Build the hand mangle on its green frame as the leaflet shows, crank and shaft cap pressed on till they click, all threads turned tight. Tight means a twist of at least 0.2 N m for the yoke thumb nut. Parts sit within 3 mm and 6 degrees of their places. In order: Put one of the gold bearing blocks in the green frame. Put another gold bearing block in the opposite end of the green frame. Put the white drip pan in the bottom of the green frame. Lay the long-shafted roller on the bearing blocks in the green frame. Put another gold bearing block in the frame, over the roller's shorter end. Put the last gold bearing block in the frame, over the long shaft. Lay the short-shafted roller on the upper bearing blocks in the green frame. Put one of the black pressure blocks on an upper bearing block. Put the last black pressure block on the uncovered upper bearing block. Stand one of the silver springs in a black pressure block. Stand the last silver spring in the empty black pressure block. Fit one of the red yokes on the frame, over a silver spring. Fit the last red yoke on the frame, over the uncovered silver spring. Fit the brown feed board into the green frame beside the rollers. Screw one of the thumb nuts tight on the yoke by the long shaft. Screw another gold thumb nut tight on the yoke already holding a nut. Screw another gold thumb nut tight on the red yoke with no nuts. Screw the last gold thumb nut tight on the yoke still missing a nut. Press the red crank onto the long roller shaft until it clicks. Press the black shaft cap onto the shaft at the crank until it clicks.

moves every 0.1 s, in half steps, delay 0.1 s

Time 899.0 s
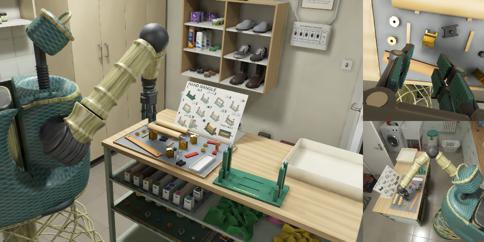C524 R463694676500600499575500434043e479567581

R516556508
R504528502
R500508500
hold
hold
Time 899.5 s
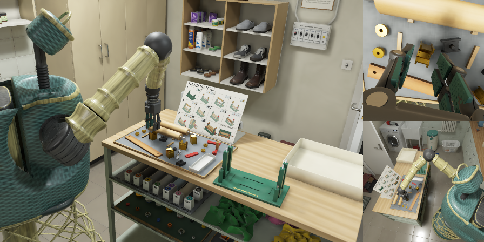C524 R466704677500600500577500436043e480571585

R500514500
R502530501502502501500
R502536501
R500532500
R498518499
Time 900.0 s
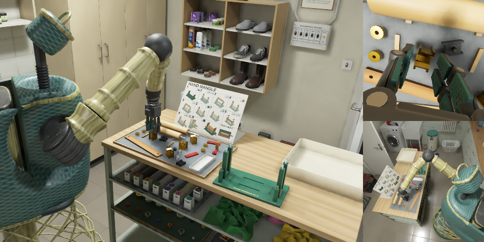C524 R466710678500600501576501435043e480574587

hold
hold
R500500500500500500476
R500500500
hold
hold
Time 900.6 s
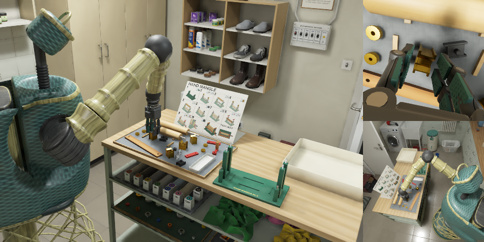C524 R466712678500600500576500435043e480574588

hold
hold
hold
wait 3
R504472497e506490485
R512446490e509476466
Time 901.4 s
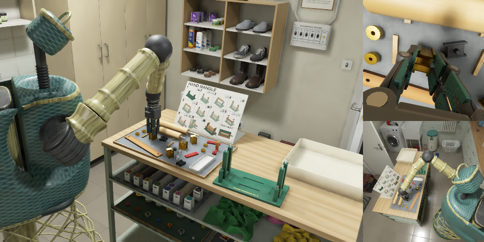C524 R466711677500600500576500435029e480574587

R534434468e520466443
R554436447501498503500e537470424
R571448438500496504500e550478413
R577462430500496504500e553488410
R578468428500496504500
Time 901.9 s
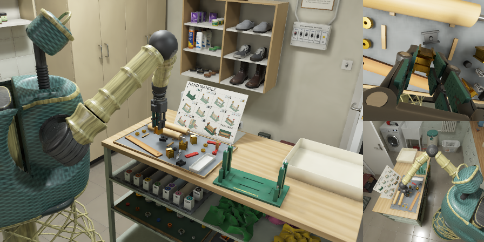C524 R479696666498600501577502437029e490567566

R577466430502496505500
R579464430502496505500e546498407
R578466428500494504500e543504408
R578468428500494504500e539506408
R578468428501496503500e534508407
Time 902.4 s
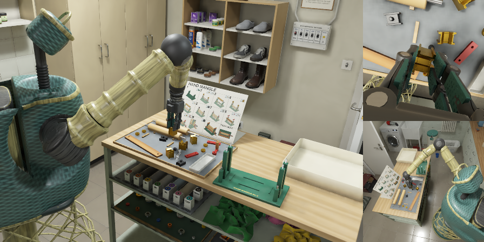C524 R500688646493600502580507440029e502567541

R579466430501496503500
R579466430500496504500
R578468432500496504500
R576468431502496505500e521518416
R577466430502494505500e521522416
